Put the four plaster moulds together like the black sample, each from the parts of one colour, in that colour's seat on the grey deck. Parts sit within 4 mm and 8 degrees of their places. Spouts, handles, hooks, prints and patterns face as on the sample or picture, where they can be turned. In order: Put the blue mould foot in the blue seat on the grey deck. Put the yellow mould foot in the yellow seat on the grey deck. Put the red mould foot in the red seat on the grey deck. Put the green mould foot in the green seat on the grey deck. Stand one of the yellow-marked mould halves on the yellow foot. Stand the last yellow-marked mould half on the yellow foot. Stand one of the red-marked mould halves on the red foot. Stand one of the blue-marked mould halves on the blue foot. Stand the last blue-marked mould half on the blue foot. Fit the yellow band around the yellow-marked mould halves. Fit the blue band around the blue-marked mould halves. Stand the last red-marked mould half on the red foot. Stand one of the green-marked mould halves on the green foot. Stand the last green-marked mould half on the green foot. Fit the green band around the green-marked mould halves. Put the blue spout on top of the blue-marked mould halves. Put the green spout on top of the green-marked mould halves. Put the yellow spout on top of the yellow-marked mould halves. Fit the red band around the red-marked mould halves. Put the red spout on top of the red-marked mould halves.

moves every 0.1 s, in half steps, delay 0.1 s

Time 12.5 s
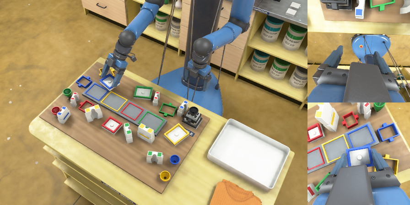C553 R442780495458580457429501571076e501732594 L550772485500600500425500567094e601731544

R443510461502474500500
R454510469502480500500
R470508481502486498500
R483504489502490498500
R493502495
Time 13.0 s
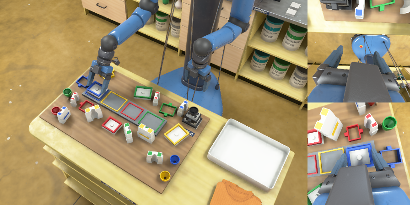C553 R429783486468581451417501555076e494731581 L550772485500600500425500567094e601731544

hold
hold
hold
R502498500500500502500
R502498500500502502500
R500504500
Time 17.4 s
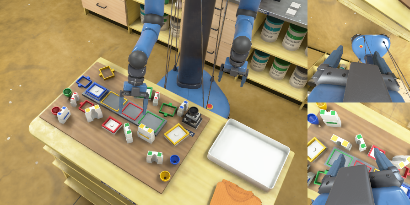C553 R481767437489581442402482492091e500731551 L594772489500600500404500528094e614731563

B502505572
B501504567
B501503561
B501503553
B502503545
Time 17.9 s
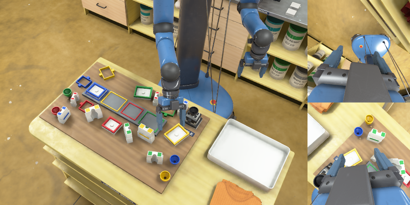C553 R522767421505581441407482467091e511731536 L617772500500600500400500502094e617731577

B501502535
B501501524
B500501513
hold
hold
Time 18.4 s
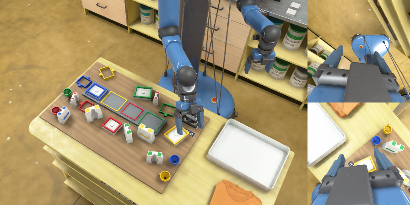C553 R538767418511581442411482458091e517731530 L625772506500600500400500492094e618731584

hold
hold
hold
R494508501506498503500
R485518504515496506500
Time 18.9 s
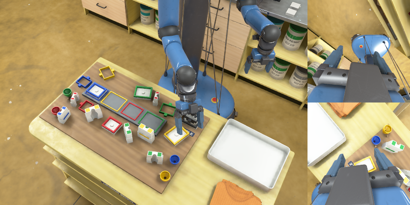C553 R538767418510581442411482458091e517731530 L625772506500600500400500492094e618731584

R472534508529492508500
R462548512541488512500
R459554518548486515500
R462554527550486516500
R469544530545486511500
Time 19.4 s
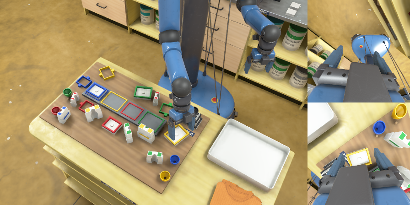C553 R529779421504596474418489444091e518729518 L625772506500600500400500492094e618731584

R481534530537488508500
R490524525526494504500
R495514517514496502500
R499504508506498501500
hold
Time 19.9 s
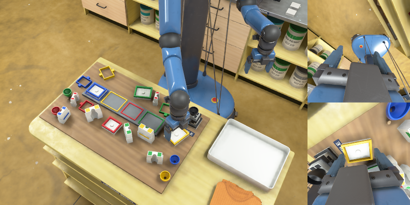C553 R525787428500600499423500436091e518726508 L625772506500600500400500492094e618731584

hold
R500500500
hold
R502504500
R504510501502500500500
R504516501
R500520500500500500493
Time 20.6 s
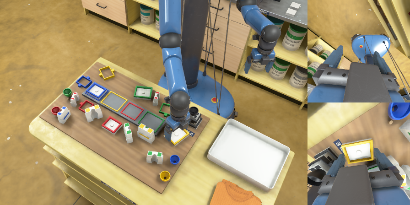C553 R525788428500600500423500436091e518725507 L625772506500600500400500492094e618731584

R500516500
R500510502
R500504500
hold
hold
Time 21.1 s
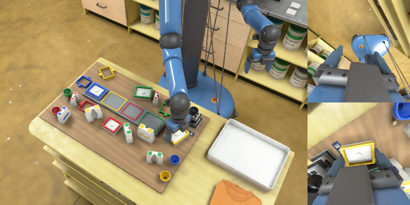C553 R526791427500600500423500436090e518725507 L625772506500600500400500492094e618731584

R500502500500500500493
R500502500500500500504
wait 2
R500488500
R495472503500502500500
R478454515500512502500
R455444532502524502500
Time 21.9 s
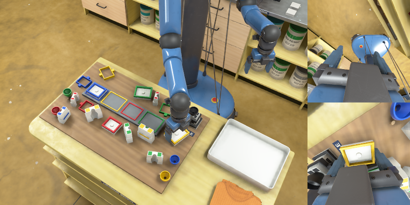C553 R525788428500600500423500436090e518726507 L625772506500600500400500492094e618731584

R438452549502534502500
R426470562504540501500
R417486564506544501500
R414494562504546501500
R412500557502544500500
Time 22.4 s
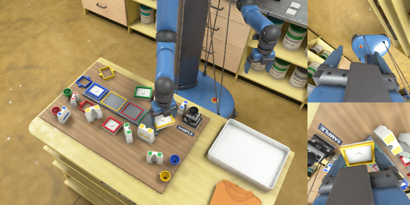C553 R507778441499600503406500465090e514729518 L625772506500600500400500492094e618731584

R411504555502544500500
R411506555500544502500
R409506555500544502500
R409506553498544502500
R409506551497544504500
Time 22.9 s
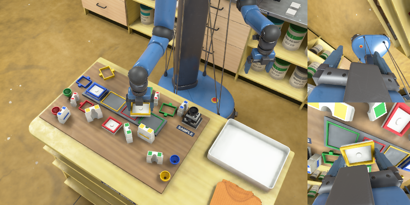C553 R483780456501600504400501507090e511731528 L625772506500600500400500492094e618731584

R411510553497544504500
R414512550498542502500
R425514543498536502500
R438514535500528502500
R458512522500520502500
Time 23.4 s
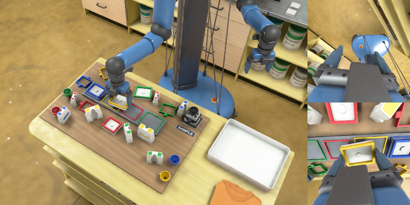C553 R459783469501600500411500545090e508731531 L625772506500600500400500492094e618731584

R476506513500512502500
R489502506
R496500501500502500500
hold
hold
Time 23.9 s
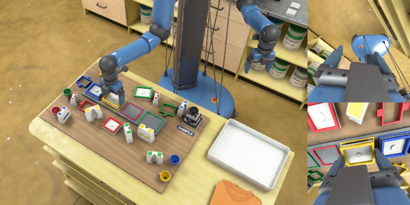C553 R452785473500600500416500554090e507731531 L625772506500600500400500492094e618731584

R500506500
R500512500498498500500
R500512500
R500508500
hold
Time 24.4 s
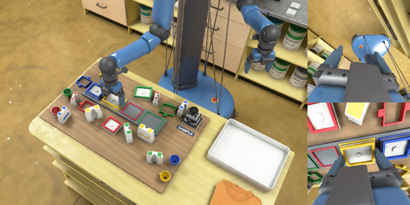C553 R452787473500600499416500554090e507731531 L625772506500600500400500492094e618731584

hold
R502502500500500500510
hold
hold
hold
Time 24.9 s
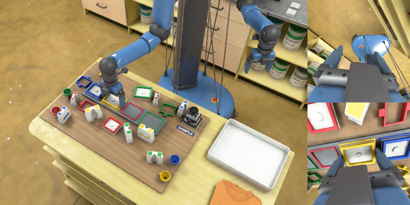C553 R452787473500600500416500554094e507731531 L625772506500600500400500492094e618731584

hold
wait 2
R500486500500500500494
R501472496
R506456475
R513448451502502500500
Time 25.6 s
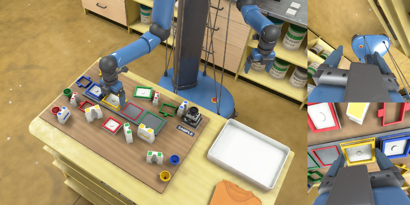C553 R452785472500600500416500554094e507731531 L625772506500600500400500492094e618731584

R517456426
R516476409502500500495
R505502404500500500500
R491526410498502500500
R484540433
